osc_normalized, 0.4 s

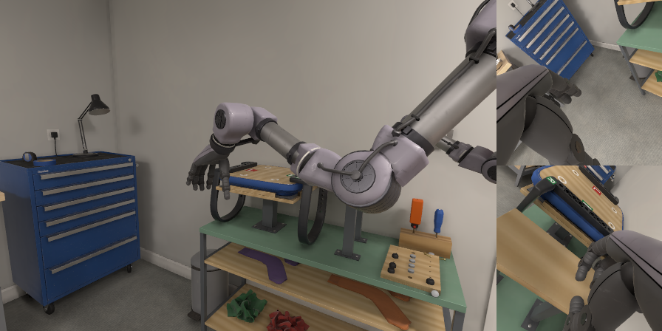R 532 -342 1063, 5 -4 -100, 93 36 3, 10, tips 16 29 108, 22 64 109, 5 44 75, -11 40 66, -27 38 60. L 593 425 1066, 0 0 -100, -100 0 0, 96, tips 15 12 123, 26 -105 124, 5 -106 125, -16 -106 122, -40 -102 103. Base. Camera -39 796 1263, 78 -60 -17, -61 -80 2

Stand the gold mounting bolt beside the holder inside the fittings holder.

[-0.425, -0.140, -0.361, -0.101, -0.100, 0.302, 0.80, 0.000, 0.000, 0.000, 0.000, 0.000, 0.000, 0.000, 0.000, 0.000, 0.000, 0.000, 0.000, 0.000, 0.000, 0.000, 0.000, 0.000, 0.000, 0.000, 0.000, 0.000, -1.00, 0.000, 0.000, 0.000, 0.000, 0.000, 0.000, 0.000, 0.000, 0.000, 0.000, 0.000, 0.000, 0.000, 0.000, 0.000, 0.000, 0.000, 0.000]
